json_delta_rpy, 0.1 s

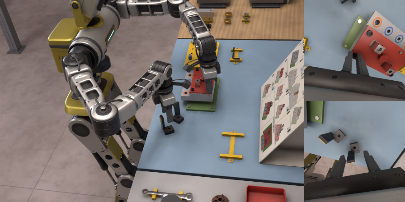R 355 -195 970, 0 0 -100, 51 -86 0, 50. L 494 -29 970, 1 1 -100, -31 95 1, 12. Base. Camera 670 -1291 2017, -24 72 -65, 97 22 -12

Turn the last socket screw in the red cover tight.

{"left": {"position": {"x": 0.1, "y": 0.0, "z": 0.0}, "rotation": {"roll": -0.1, "pitch": 0.6, "yaw": -12.8}, "grip": 0.00}}
